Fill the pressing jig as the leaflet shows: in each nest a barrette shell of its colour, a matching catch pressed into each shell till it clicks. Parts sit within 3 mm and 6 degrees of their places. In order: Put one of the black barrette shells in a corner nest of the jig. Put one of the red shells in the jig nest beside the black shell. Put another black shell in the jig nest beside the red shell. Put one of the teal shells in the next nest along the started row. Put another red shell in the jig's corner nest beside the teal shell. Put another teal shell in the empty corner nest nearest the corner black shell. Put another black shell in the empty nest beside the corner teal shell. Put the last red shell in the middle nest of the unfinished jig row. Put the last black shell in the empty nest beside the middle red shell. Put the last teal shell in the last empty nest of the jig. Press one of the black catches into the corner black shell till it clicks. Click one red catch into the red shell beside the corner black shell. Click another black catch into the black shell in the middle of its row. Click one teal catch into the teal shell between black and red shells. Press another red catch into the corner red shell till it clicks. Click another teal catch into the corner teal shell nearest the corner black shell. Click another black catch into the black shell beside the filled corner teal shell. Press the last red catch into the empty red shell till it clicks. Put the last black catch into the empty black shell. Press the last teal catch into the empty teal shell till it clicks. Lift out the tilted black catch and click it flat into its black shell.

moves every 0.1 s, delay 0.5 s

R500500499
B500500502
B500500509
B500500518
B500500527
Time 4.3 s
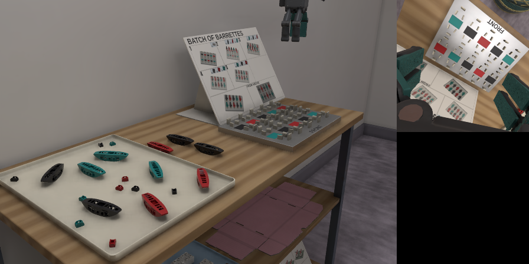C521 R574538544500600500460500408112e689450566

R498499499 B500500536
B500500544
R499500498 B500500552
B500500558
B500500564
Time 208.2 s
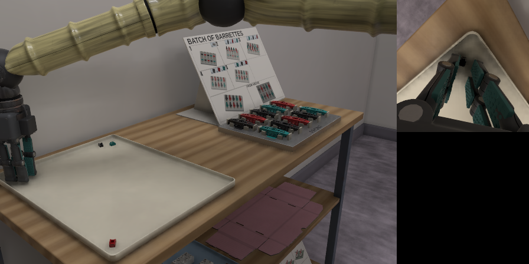C521 R401597443500600500512500599021e515505458

hold
R500498500
R500489500
R502479500500501500500e504488505
R511473504500508500500e511481515
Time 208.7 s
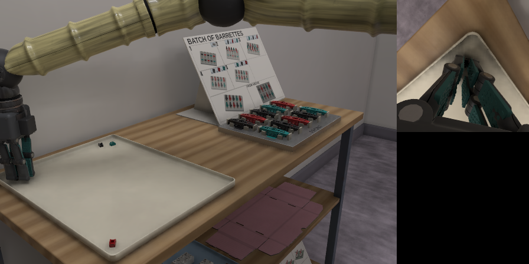C521 R401597443500600500512500599009e515505458

R523472510500517500500e519474526
R536475516499527500500
R547480521499535500500
R555489525499538499500
R559496526499539499500e545471540
R561500526499540499500e547475538
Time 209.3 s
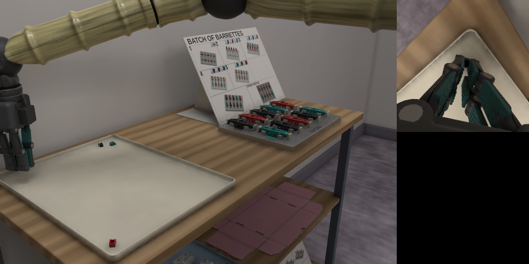C521 R402590443500600500517500599009e517500461

R561500527499539499500e546476533
R561500527499539499500e546475528
R562500527499540499500e547475525
R561501527499540499500e547477522
R561501527500539499500e548479520
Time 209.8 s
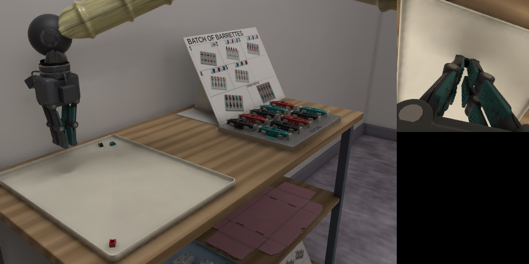C521 R427581455499600501571500571009e538481481

R561500527500539499500e549480518
R560500526499539499500e549481515
R560500526499539499500e550482513
R561500527500540499500e551484511
R561500527500540499500e552486509
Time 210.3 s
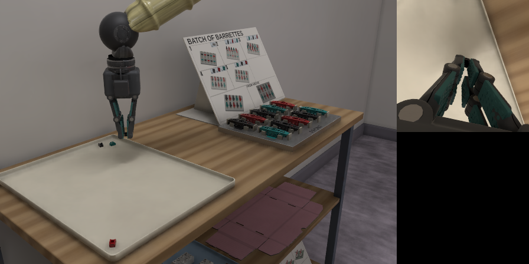C521 R460581469499600500600501504009e564468497

R560500526499539499500e553488507
R561500527499540499500e555490506
R561500527500540499500e556492504
R561500527500540499500e557494502
R560500526500539499500e558497500
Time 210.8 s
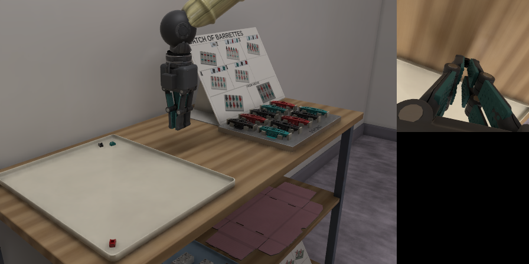C521 R493581483499600500577501436009e592458505

R560500526500539499500e558499498
R560501526500540499500e559501496
R556503525500540499500e553502494
R550506522500537498500e544503493
R538507516500527498500e532503494
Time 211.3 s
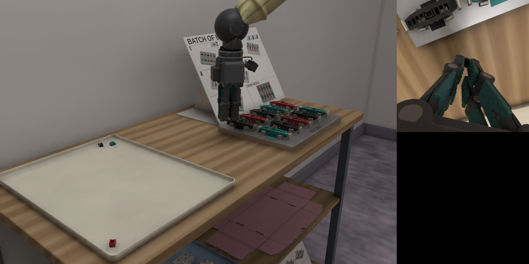C521 R525581498499600500514500401009e623453508

R526506511500515499500e521503496
R514503507e510501498
Re502500500
hold
hold
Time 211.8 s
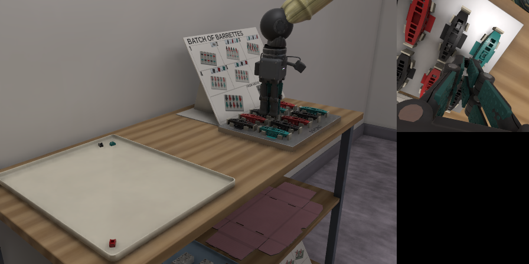C521 R555583511499600500446499416009e654454506

R500505499
R499510499
R499511500
R500508500e497506503
R500505499
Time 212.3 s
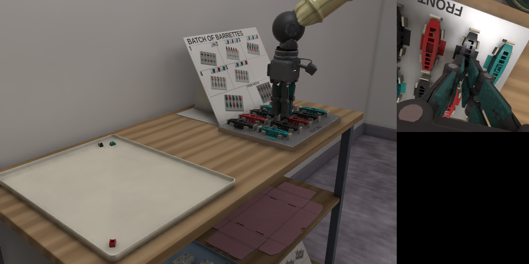C521 R562584514500600500436500423009e660455505

R500504499
R499504499
R499503499
hold
hold
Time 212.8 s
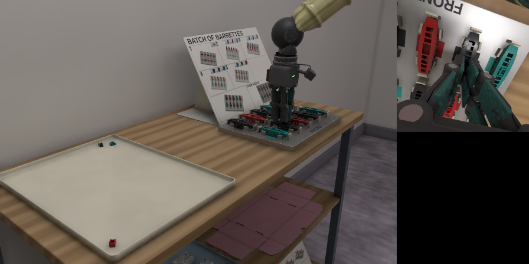C521 R562588514500600500436500424009e657457507

R499501500
R499500500
hold
hold
R499500499
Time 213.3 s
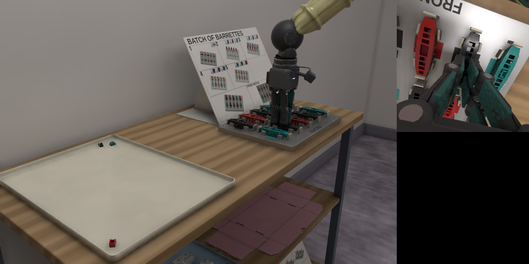C521 R562590514500600500436500423009e656457507

R500500499
hold
R501501499
R501501500
hold
R500501501
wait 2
R499501500
hold
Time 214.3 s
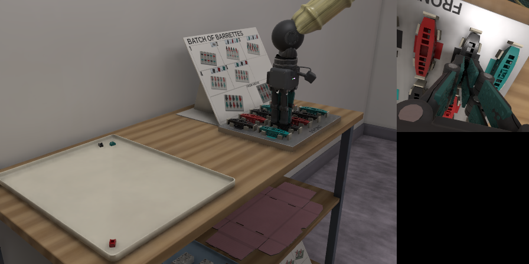C521 R562590514500600500436500423009e657457507

R499502499
hold
hold
R499501500
R498500501
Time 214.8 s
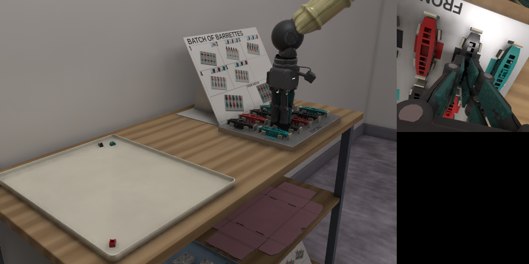C521 R562590514500600500436500423009e657457507

R498500500
hold
R499500499
R499500498
R500500498
hold
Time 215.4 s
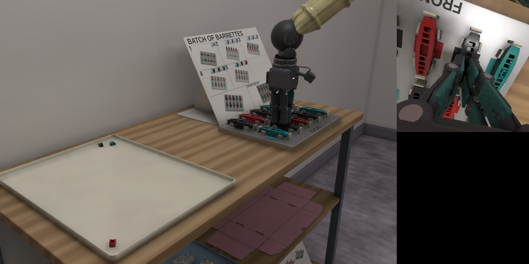C521 R562590514500600499436500424009e656457507

R501501499500500500500
R502501500
Re504504501
R502501501
R501501502
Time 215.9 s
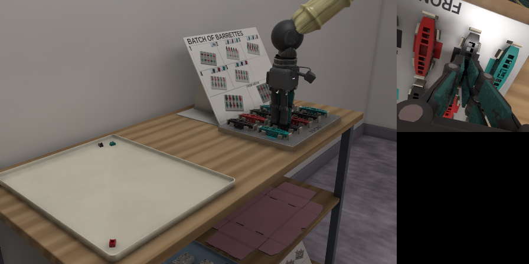C521 R562590514500600500436500423009e656457507

R500501502
R499501501
R498501501
R498501501
R498501500
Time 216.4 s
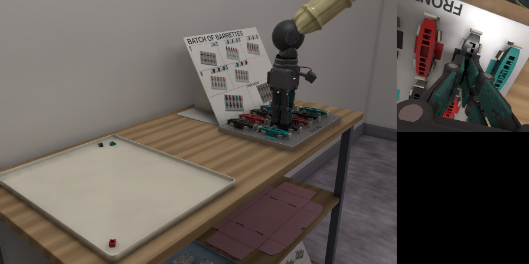C521 R563590514500600500436500423009e657458507

hold
R499502499
R500502499
hold
hold
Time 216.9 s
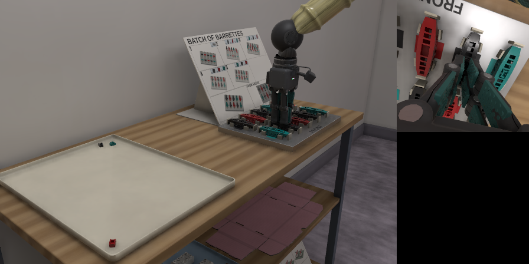C521 R562590514500600499436500423009e657458507

R500495499
R499489499
R499486500e506496496
R500487500e506497497
R500491500e504498498
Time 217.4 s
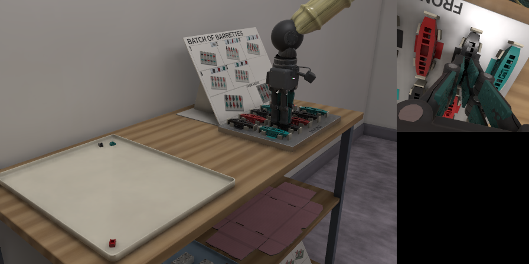C521 R562590514500600500436500423009e656457507

hold
hold
hold
R500506499
R500511499
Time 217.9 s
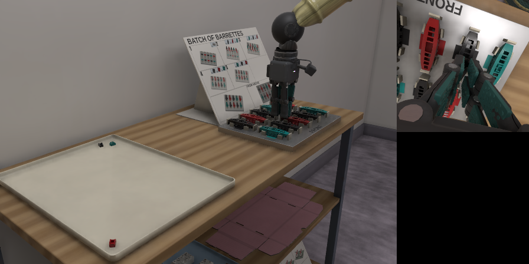C521 R562584514500600500436500423009e659456506

R500511499
R500508500
R500505500
R500504499
R500504499e500504502
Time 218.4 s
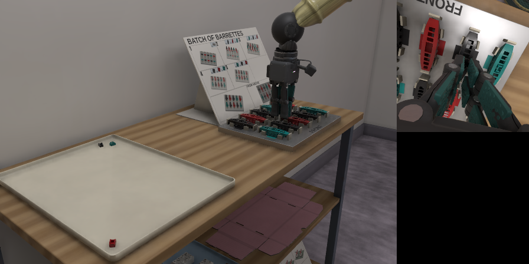C521 R562585514500600500436500423009e659455506

R500505499e500505502
hold
R500505499
hold
hold
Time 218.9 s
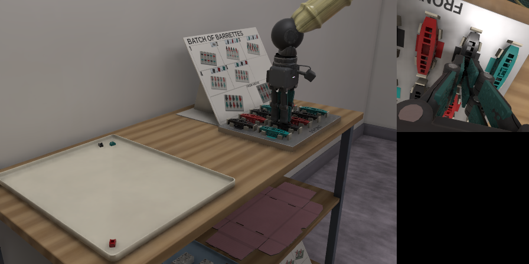C521 R562589514500600500436500423009e656456507

R499502500
R499500501
R499500500
hold
hold
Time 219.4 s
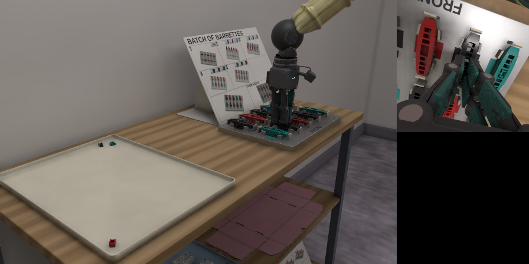C521 R562590514500600500436500423009e657457507

R500501498
hold
R501501499
R501501500
hold
R500501501
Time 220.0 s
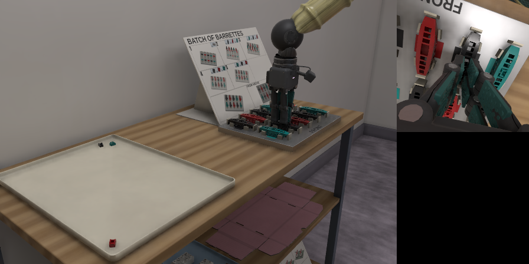C521 R562590514500600500436500423009e656457507

R500501501
hold
R500501500
R499502499
R499503499
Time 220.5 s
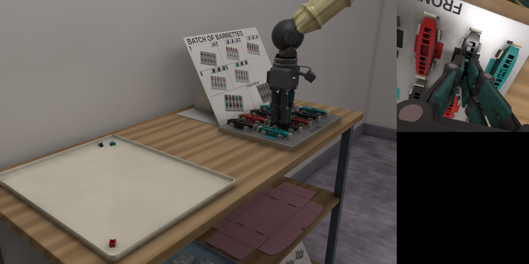C521 R562590514500600500436500423009e657457507

R500503499
hold
hold
hold
R499502500
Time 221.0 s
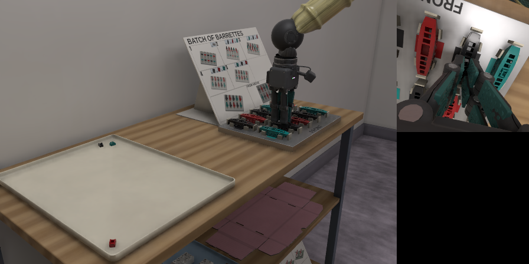C521 R562590514500600500436500423009e657457507

R499501500
R498500500
R498500499
R499501498
R500501498
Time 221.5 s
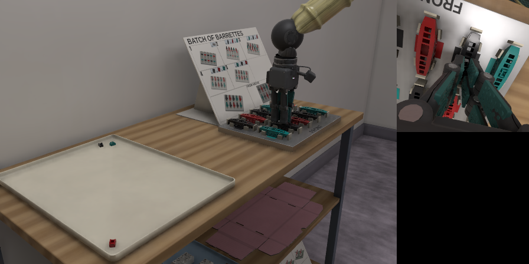C521 R562590514500600500436500423009e656457507

R501501498
R502501498
hold
R502501500e503504501
hold
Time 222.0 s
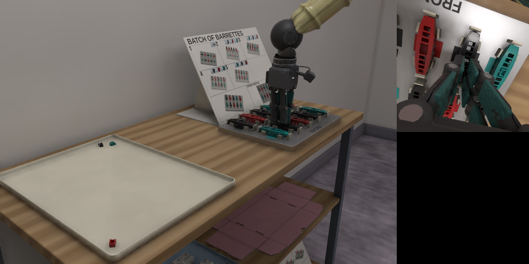C521 R562590514500600500436500423009e656456507

R501501501
R500501502
R500501502
hold
R499501501
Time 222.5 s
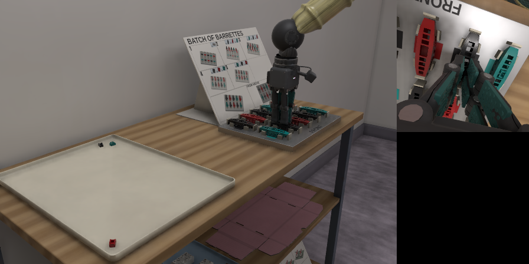C521 R562590514500600500436500423009e657457507

hold
R499501500
R499502499
R499503498
hold
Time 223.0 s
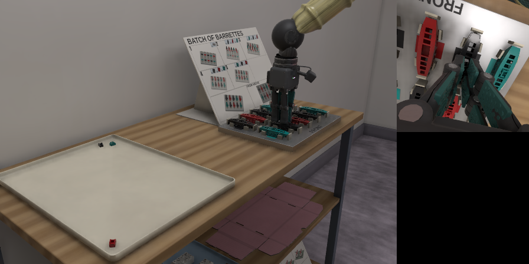C521 R562590514500600500436499423009e657458507

R500503499
hold
hold
hold
R500497499
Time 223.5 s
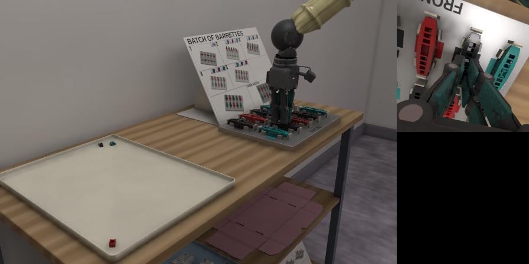C521 R562590514500600500436500423009e656457507

R500491499
R500486500e507496496
R500486500e507498497
R499491500
hold
hold
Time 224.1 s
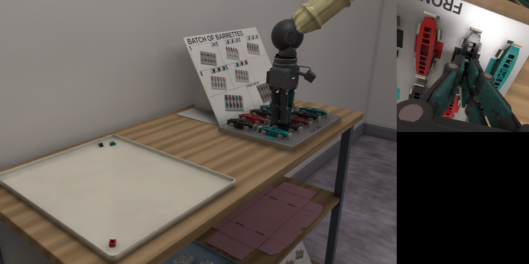C521 R562589514500600500436500423009e657457507

hold
R503505497
R504511495
R503511496
R501508499
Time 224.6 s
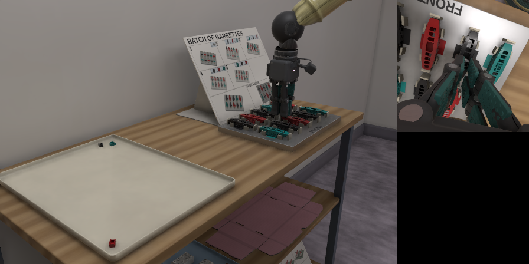C521 R562584514500600500436500423009e659455505

R500505500
R499503499
R499504499
R499505500e500505502
hold
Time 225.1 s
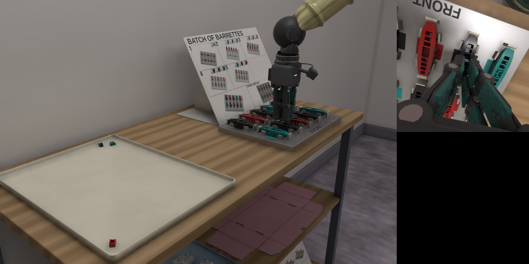C521 R563588513500600500436500423009e658456506

R500505500
hold
hold
hold
R499502500
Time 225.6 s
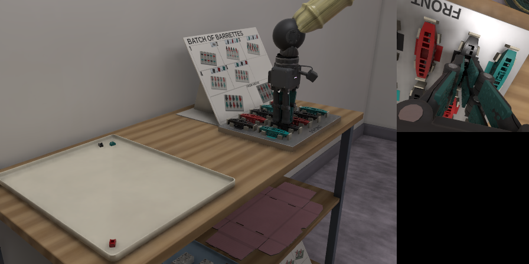C521 R563589513501600500436500423009e657457507

R499501500
R499500499
hold
R500501498
hold
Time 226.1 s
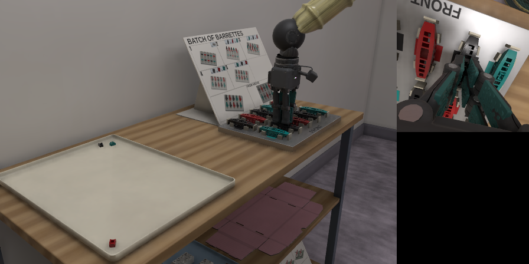C521 R563589513501600500436500423009e657457507

R501501499
hold
R501501500
R501501501
hold
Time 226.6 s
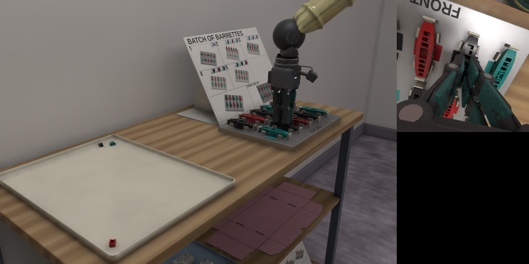C521 R563589513500600500436500423009e657457506

R500501501
R499501501
hold
R499503500
R499504499
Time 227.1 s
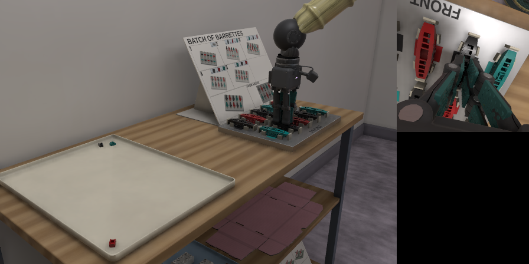C521 R564589513500600500436500423009e658457506

hold
hold
R499502500
R499501501
R499500500
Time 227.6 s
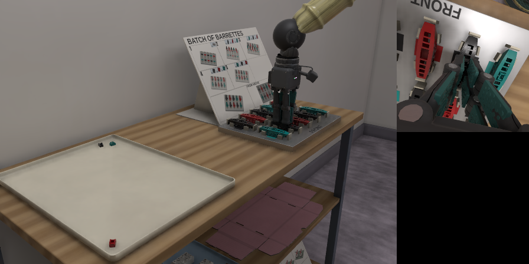C521 R563589513500600500436500423009e658457506

R499501499
R500501498
R500501498
R501501498
hold
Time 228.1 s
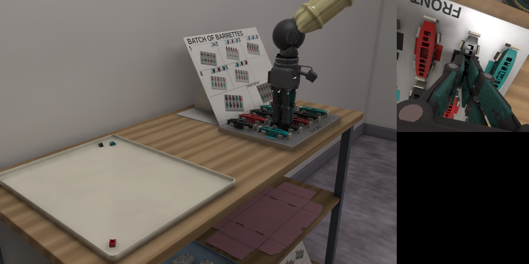C521 R563589513500600500436500423009e657457506

R502501499
hold
R502501501e504504501
hold
R501501502
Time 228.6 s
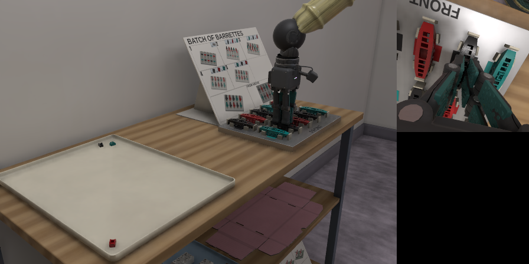C521 R563589513500600500436500423009e657456506

R500501502
R499501502
R498501501
R497501501
R497501500
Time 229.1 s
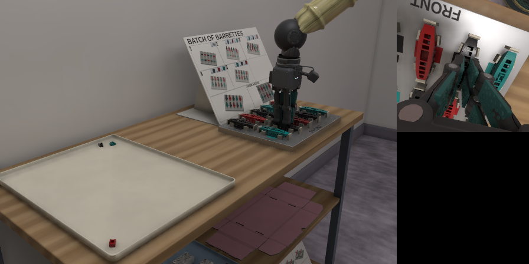C521 R564589513500600499436499423009e659457506

R498503499
R500504498
hold
hold
R500498499
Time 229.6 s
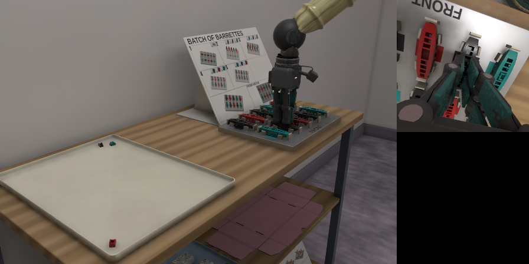C521 R563589513500600500436500423009e658457507

R500492499
R500486500e508497496
R499485500e507498497
R499491499
R499497500
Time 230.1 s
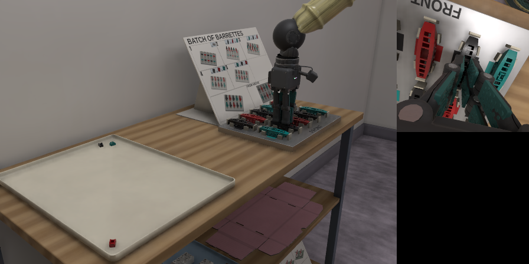C521 R563589513500600500436500423009e657457507

R501500500
hold
R498499497
R489496489
R479494479e476489500
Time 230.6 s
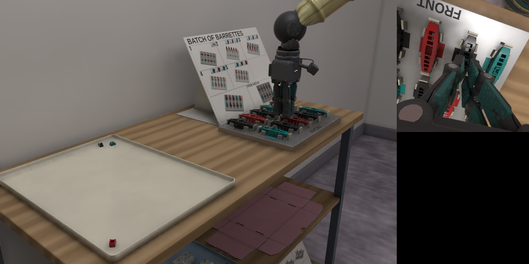C521 R563584513500600500436500423009e660455505

R469493468e464486501
R464495461e455485500
R462503459e448487500
R463510460e445492500
R470513469e453497501
